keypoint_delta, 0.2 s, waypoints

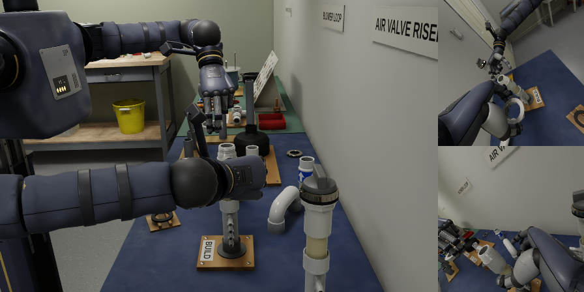R 16 303 681, -18 43 88, 98 1 19, 51, tips 15 1 125, 15 92 126, 6 44 74, -10 40 66, -21 39 59. L -32 265 868, -1 100 0, -18 0 98, 47, tips 15 -14 124, 24 -77 125, 6 -75 125, -10 -43 56, -22 -42 50. Base. Camera 540, -2 35 94, 100 5 0

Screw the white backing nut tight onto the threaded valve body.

R499521492506473513497471510t499499500i500500500m500500499r500500500l500500498 L525479410482500475519500521t501486498i500508499m500506498r501501500l501501500 B500500499
